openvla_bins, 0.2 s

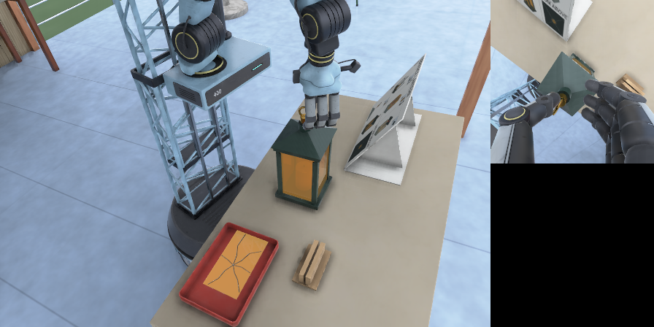R 191 -137 993, 8 62 78, 13 77 -62, 42, tips 0 -34 176, 30 31 178, 0 31 178, -30 30 178. Camera 927, -10 -73 -68

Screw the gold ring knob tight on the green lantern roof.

126 136 119 127 117 115 68 128 128 128 128 128 128 128 128 128 128 128 128
